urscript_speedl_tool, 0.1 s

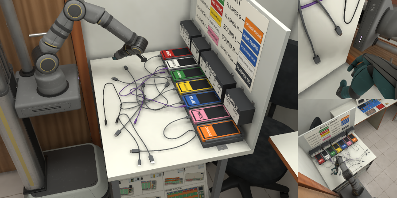R -150 858 1363, -3 47 88, -92 33 -21, 16, tips 14 19 91, 14 59 91, 6 37 62. Base. Camera 1760, -1 65 76, 100 1 0

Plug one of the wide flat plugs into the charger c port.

speedl(in_tool([0.061, 0.116, -0.079, -0.92, 0.36, -0.06]), a=5)
rq_move(204)
set_thumb([0.000, 0.000, 0.000])
set_index([0.000, 0.000, 0.000])
set_middle([0.000, 0.000, 0.000])
set_base([0.000, 0.000, 0.00])
